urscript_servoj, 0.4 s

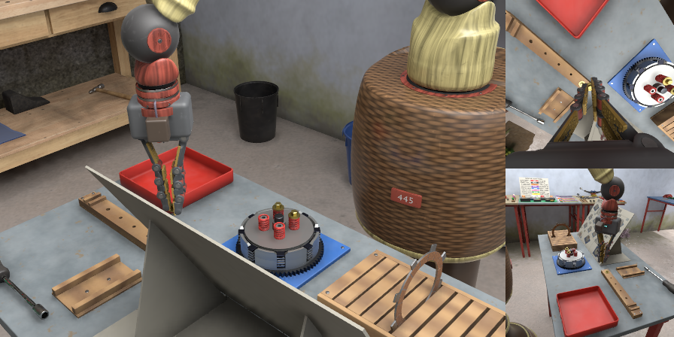R joints 28 23 32 86 0 39 -63, 554 -271 101, -1 1 -100, -57 82 1, 6. Torso joints 269. Camera 1154 331 620, -71 -51 -49, -57 82 -3
servoj([0.4819, 0.4087, 0.5626, 1.4925, 0.0084, 0.6854, -1.0938])
rq_move(243)
set_torso([0.269])

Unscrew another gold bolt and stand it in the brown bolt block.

servoj([0.5383, 0.5223, 0.5372, 1.3775, -0.0030, 0.7047, -0.3868])
rq_move(255)
